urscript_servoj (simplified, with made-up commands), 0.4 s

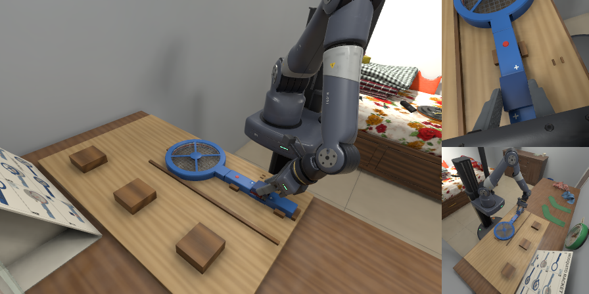R joints -41 50 96 -33 64 -29, 387 141 64, 4 -62 -78, -100 -6 0, 39. Torso joints 502. Camera 854 336 528, -65 -51 -57, -65 76 6
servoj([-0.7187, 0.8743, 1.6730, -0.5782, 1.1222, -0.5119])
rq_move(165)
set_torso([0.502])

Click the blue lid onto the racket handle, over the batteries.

servoj([-0.7271, 0.9128, 1.6532, -0.6001, 1.1497, -0.4876])
rq_move(187)
